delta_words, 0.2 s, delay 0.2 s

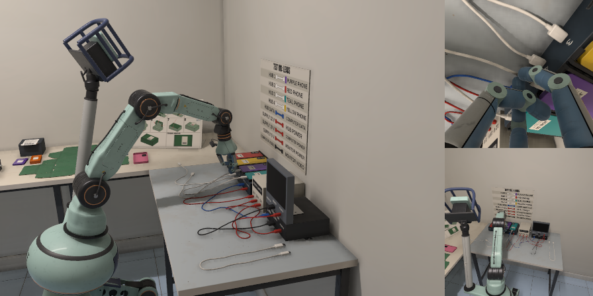R 19 639 1698, 13 99 4, 96 -14 24, 14, tips 0 28 103, 7 4 146, -7 4 146. Base. Camera 710, -1 30 95, 100 2 0

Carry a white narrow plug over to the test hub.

R right 3 away 1 close 5t500500498i496499498m502499499 B500500500
